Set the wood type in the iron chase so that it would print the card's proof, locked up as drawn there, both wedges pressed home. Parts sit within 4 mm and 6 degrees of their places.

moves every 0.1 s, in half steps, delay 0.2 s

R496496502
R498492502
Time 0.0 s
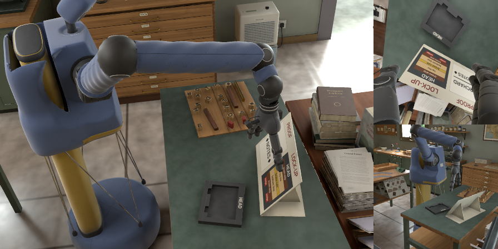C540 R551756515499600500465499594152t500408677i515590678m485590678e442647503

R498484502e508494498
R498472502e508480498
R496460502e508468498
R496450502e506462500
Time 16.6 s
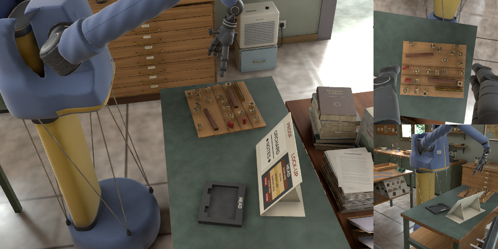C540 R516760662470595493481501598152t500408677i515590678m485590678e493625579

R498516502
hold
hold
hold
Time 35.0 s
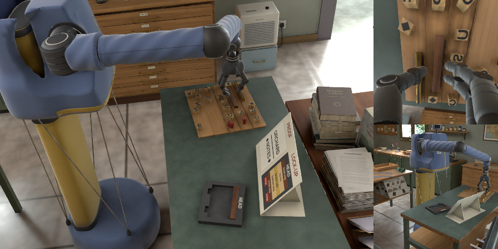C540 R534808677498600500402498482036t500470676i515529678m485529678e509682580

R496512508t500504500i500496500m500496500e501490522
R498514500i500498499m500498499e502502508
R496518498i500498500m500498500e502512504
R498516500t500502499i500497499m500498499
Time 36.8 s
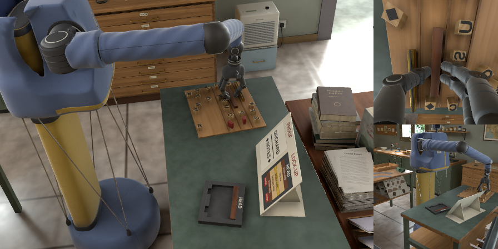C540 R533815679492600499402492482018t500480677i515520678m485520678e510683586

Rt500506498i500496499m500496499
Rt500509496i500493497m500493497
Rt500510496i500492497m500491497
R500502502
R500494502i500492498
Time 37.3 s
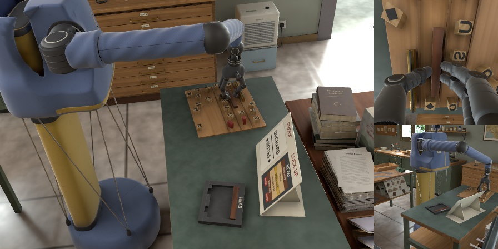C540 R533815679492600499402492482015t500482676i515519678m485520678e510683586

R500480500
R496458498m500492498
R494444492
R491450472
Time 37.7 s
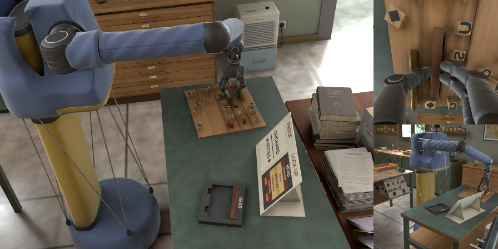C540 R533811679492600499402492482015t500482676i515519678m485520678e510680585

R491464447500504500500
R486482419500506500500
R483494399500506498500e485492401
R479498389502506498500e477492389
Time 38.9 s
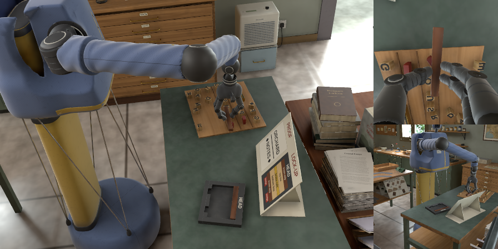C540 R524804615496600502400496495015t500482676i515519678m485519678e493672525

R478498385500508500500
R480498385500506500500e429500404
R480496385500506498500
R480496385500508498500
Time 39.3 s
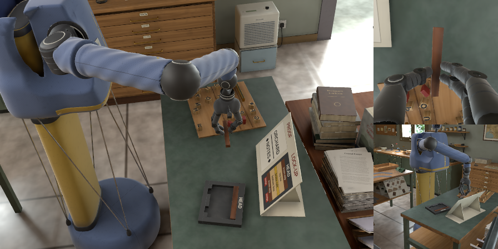C540 R521804593497600503400497499015t500482676i515519678m485519678e478672503

R478498385500508500500
R480498385500508500500e418506424
R482496385500508498500e415502430
R482496387500508498500
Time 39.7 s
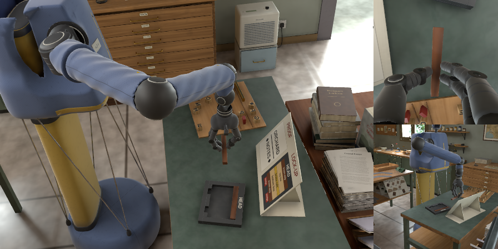C540 R517804567498600504400498505015t500482676i515519678m485519678e461673484

R480498387500506498500
R480498385500506498500
R480496383498508500500e414512448
R480498385498508500500e416510454
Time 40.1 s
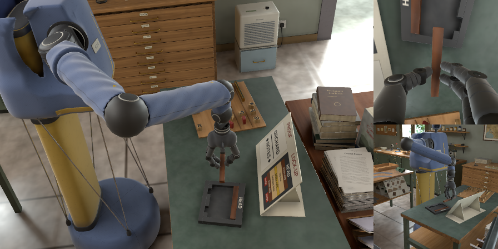C540 R513803539500600505401499511015t500482676i515519678m485519678e441676470

R481502395500506498500e424516462
R482514411500506498500e435522469
R487520433e461518482
R492522462498502500500
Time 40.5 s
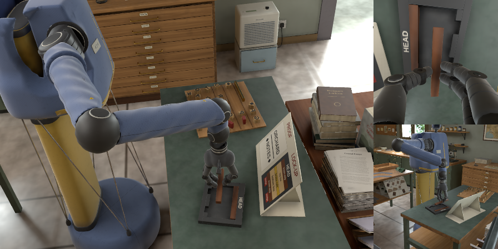C540 R511805520501600506401500515015t500482676i515519678m485519678e424679461

R497514484498502500500
R498504496
hold
hold
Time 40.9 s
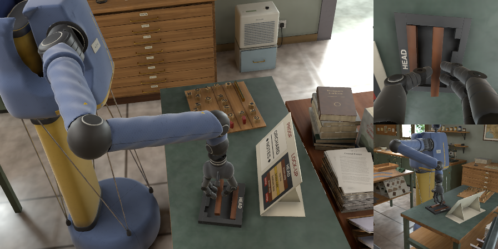C540 R510809514501600506401500516015t500482676i515519678m485519678e422681460

hold
hold
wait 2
R500496504
hold
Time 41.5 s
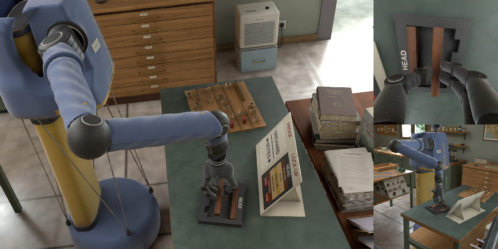C540 R510809514501600505401500516015t500482676i515519678m485519678e422681460

hold
hold
R498498502502502502500
R498500502504504504500
R500508502
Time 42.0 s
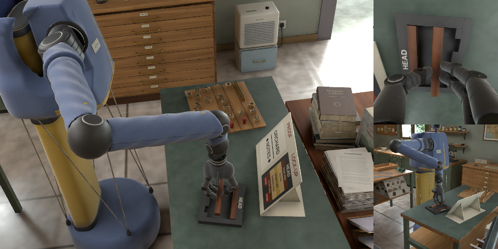C540 R510809514500600506401499517015t500482676i515519678m485519678e422680460

R498512500e506512502
R498510498e498520498
R498504496e496518498
R496504498498500500500e504514502
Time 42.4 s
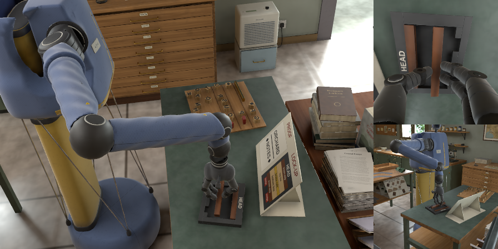C540 R510811514499600507402497518015t500482676i515519678m485519678e423682460

R498504502
R498506504494500502500
R498506504492500502500
R500506506492500502500
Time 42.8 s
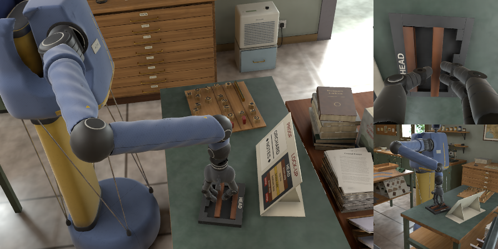C540 R510813513498600505402497518015t500482676i515519678m485519678e424684460

R498504506494500500500
R498502504496500500500t500508497i500491497
R498502502
hold
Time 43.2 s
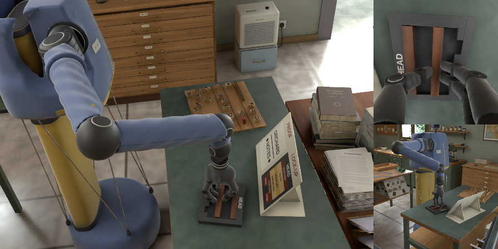C540 R510815513498600501402498518015t500482676i515519678m485519678e427684462

hold
Rt500506498i500494498m500494498
Rt500502499i500498499m500498499
Rt500499500i500501500m500501500
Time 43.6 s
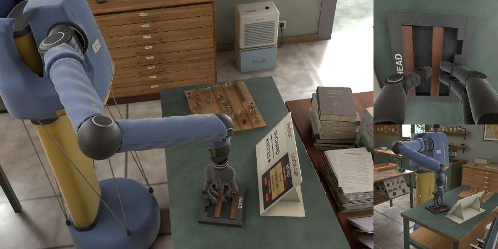C540 R510815513498600501402497518015t500481676i515519678m485519678e428684462

Rt500498500i500502500m500502500
Rt500497500i500504500m500504500
Rt500497500i500504500m500504500
Rt500497500i500502500m500502500
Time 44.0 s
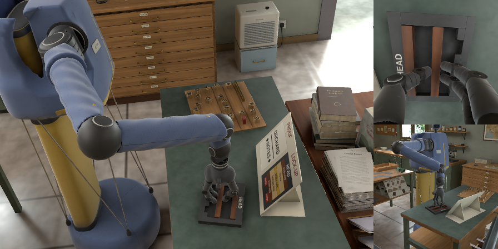C540 R510815513498600501402498518020t500478677i515521678m485521678e428684462

Ri500501500m500501500
R498496502500500502500
R500494502503500514500t500499500
R500492502505500526500
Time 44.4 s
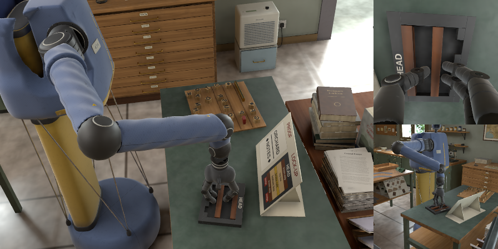C540 R510815513497600501402497518025t500476677i515523678m485523678e428684462

R498492502504500532500
R490492504505500530500
R478494507503500522500
R468496506501500512500
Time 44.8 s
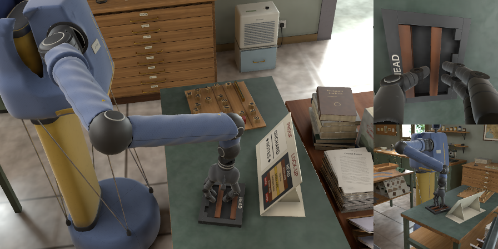C540 R509814514477597504404477518026t500475677i515523678m485524678e440683468

R468498506
R476498505
R486498505e498496498
R490498504
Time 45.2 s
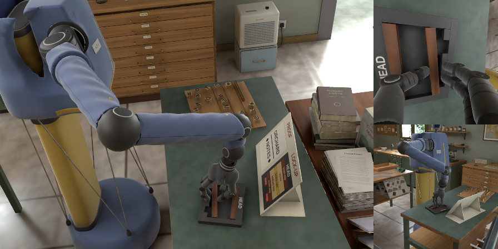C540 R504814514472596505406472517025t500475677i515523678m485524678e439683468

R494498504t500499500
hold
R500498502
R504498500
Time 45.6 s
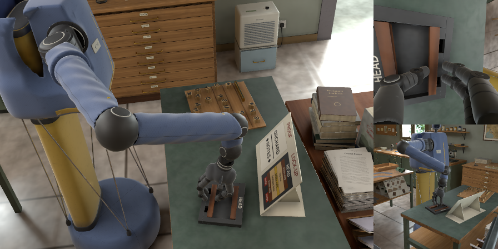C540 R503814515472596505406472517026t500474677i515523678m485524678e439682468

R504498500
hold
hold
hold
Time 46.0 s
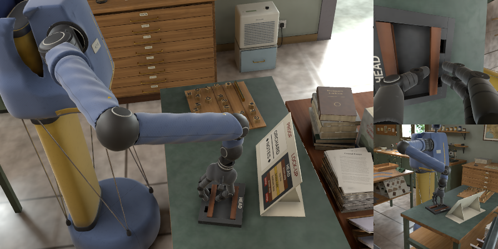C540 R503814515472596505406472517025t500475676i515523678m485524678e439682468

R498486502
R498476504
R501462512
R503452522
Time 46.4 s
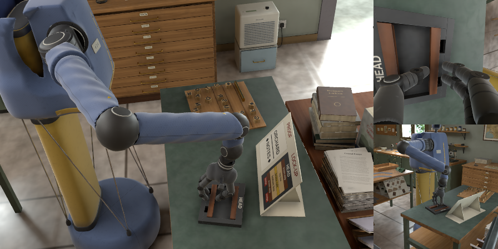C540 R503812515472596505406472517026t500475677i515523678m485524678e439681468

R508460544500498498500
R515478569500496496500
R522490591500494496500e551494531
R525494609500494496500e562492539
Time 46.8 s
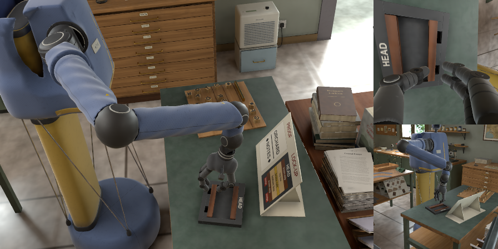C540 R506805526474597504405474516026t500474677i515523678m485524678e441679469

R524496615500494494500e562498541
R524498615502494494500e562502545
R524496613502494494500e564500549
R524496613502494494500e564502551
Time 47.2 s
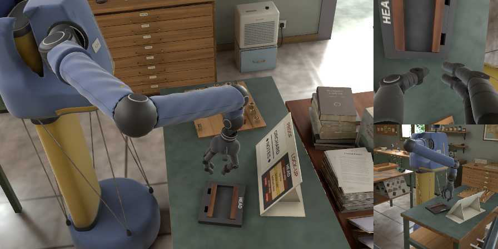C540 R511805550477597503403477511026t500474677i515523678m485524678e455678479

R526496615502494494500e563502553
R524498615502494494500e565506561
R524496617500494494500e565506563
R524496615500492494500e563504565
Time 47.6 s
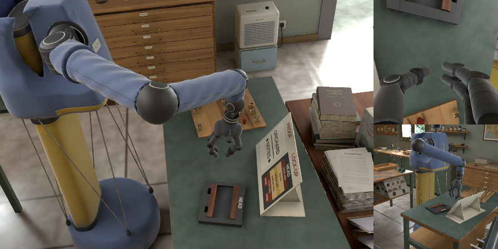C540 R516805571480598503402480507026t500474677i515523678m485524678e469677492

R524498615500492494500e563504571
R526498615502494492500e558506573
R526496615502494492500e556506577
R524496613500494494500e556506583
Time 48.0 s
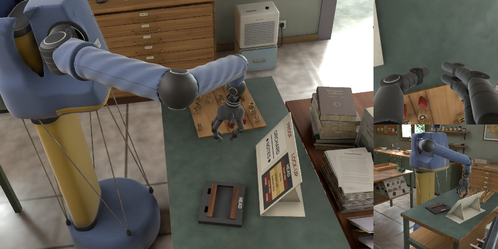C540 R522805595484599502401484502026t500474677i515523678m485524678e483677508

R524496615500494494500e554508587
R526496617500494494500e552510591
R526496615500492494500e548504592
R524498615500492494500
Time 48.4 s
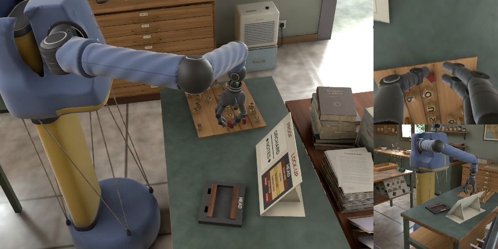C540 R528805620488599502401488497026t500474677i515523678m485524678e495678527

R524498615500494492500
R524498615500494492500
R524498613500494492500e531504598
R526496615500494494500
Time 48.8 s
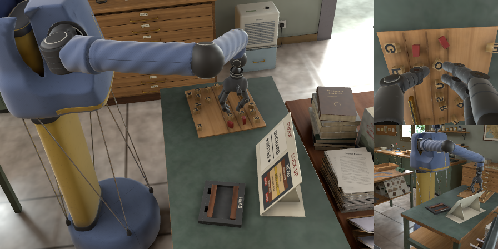C540 R534805647493600501401493491026t500474677i515523678m485524678e504679549

R524496615500492494500
R524498615500492492500
R525498611500494492500
R523498605500494494500e509502603
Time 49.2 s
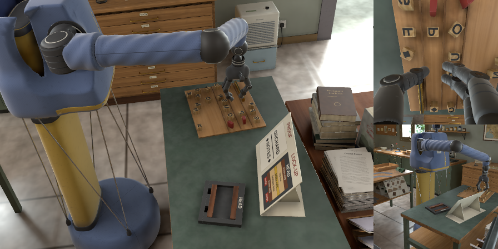C540 R539805669496600500401496487026t500474677i515523678m485524678e509680572

R518500587498494494500e506504590
R513504565e503510568
R508508540500498496500
R503512518
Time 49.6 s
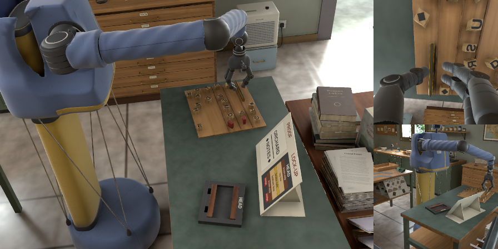C540 R543805687499600499401499483026t500474677i515523678m485524678e510680591

R500504506
R498500504
hold
hold
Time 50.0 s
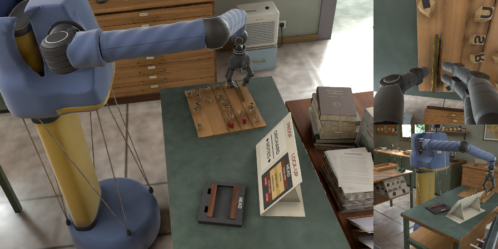C540 R543807690500600500402500483026t500474677i515523678m485524678e510682594

R498508502t500503500i500498500m500498500
R498518502500498500500t500503499
R498524502t500503500m500498500
R500522502t500503499i500498499m500498499
R498518500t500499500i500501500m500501500
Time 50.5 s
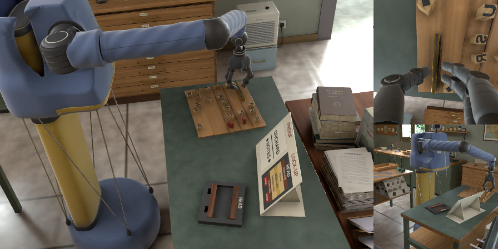C540 R543810690500600500402500482022t500477676i515522678m485522678e510684594

R498514500t500500501i500500501m500499500
R498510502t500499501i500500501m500500501
R498506502
hold
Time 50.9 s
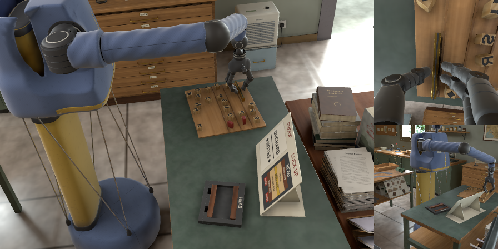C540 R544814690500600500402500482022t500477677i515522678m485522678e510687595

hold
hold
Rt500506500i500494500m500494500
hold
Ri500494500m500494500
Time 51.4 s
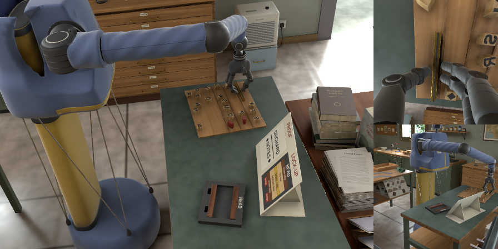C540 R544815690500600500402500482019t500478677i515520678m485521678e510687595

Rt500506500i500499500m500499500
Rt500503498i500496498m500496498
Rt500509496i500492497m500492497
Rt500513493i500487494m500487494
